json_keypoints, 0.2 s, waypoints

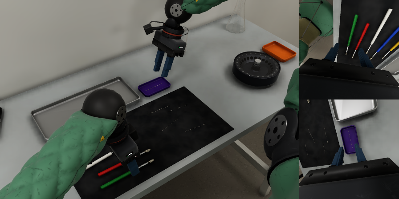R 445 -566 63, 19 31 -93, 70 -71 -9, 34. L 470 -190 57, -15 -15 -98, 70 -72 0, 60. Camera 327 285 722, 13 -72 -68, -98 -19 1
{"right": {"points": [422.3, -603.0, 174.6, 426.2, -546.6, 65.4, 464.2, -584.8, 60.4]}, "left": {"points": [487.9, -172.6, 174.0, 497.4, -218.9, 56.7, 441.7, -161.4, 56.8]}}

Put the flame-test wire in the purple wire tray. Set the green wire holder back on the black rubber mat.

{"right": {"points": [416.5, -609.8, 209.0, 412.7, -543.9, 101.0, 468.7, -601.2, 94.0]}, "left": {"points": [487.1, -171.8, 210.0, 498.3, -219.5, 92.7, 440.0, -159.3, 92.6]}}
